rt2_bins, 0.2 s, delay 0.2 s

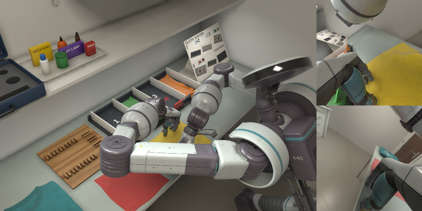R 385 234 34, -1 14 -99, -3 99 14, 38, tips 22 10 154, 30 68 155, 6 69 155. L 593 51 20, 0 -1 -100, -3 100 -1, 40, tips 17 -8 153, 30 -68 154, 6 -68 154. Base. Camera -142 965 1131, 53 -57 -63, -72 -69 2

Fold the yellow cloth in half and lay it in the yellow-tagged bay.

0 131 119 135 124 129 128 175 128 128 128 128 128 128 128 128 128 128 128 128 128 128 128 170 128 128 128 128 128 128 128 128 128 128 128 128
